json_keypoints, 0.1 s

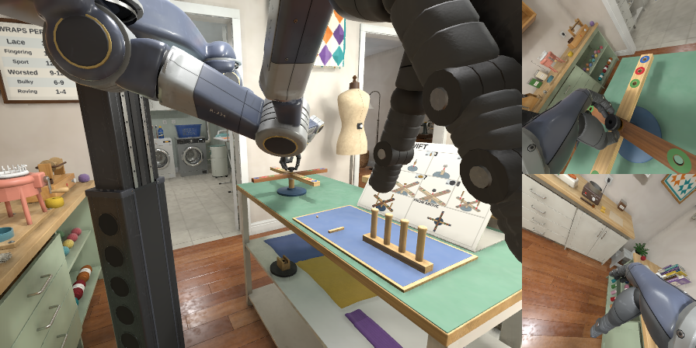R 468 -394 332, 2 1 -100, 41 -91 0, 96, tips 15 -12 123, 21 106 124, 4 106 125, -13 107 122, -28 104 102. L 217 681 130, 0 0 -100, 100 3 0, 31, tips 15 -24 125, 24 -70 125, 6 -70 125, -10 -40 66, -21 -39 59. Base. Camera 409 -523 375, -27 94 -22, 96 27 -4
{"right": {"points": [465.5, -395.7, 452.5, 443.9, -341.5, 332.7, 491.2, -447.4, 332.3], "thumb": [14.9, -12.0, 123.1], "index": [21.1, 105.6, 124.2], "middle": [3.9, 106.3, 125.3], "ring": [-12.5, 106.7, 121.6], "little": [-28.1, 104.4, 102.2]}, "left": {"points": [217.5, 680.7, 250.2, 242.6, 681.7, 130.1, 191.3, 680.1, 130.3], "thumb": [14.6, -23.7, 124.7], "index": [24.0, -70.1, 125.3], "middle": [6.5, -70.1, 125.1], "ring": [-9.5, -40.1, 65.7], "little": [-21.5, -38.9, 59.4]}, "base": [0.0, 0.0, 0.000]}

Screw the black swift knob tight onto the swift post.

{"right": {"points": [465.7, -395.4, 452.5, 443.9, -341.2, 332.7, 491.3, -447.1, 332.4]}, "left": {"points": [218.0, 681.1, 250.1, 239.2, 681.1, 130.0, 195.5, 681.4, 130.2], "thumb": [14.6, -27.0, 124.7], "index": [23.9, -65.5, 125.2], "middle": [6.5, -65.5, 125.1], "ring": [-9.5, -39.5, 65.7], "little": [-21.0, -39.2, 59.5]}, "base": [0.1, 0.0, 0.000]}
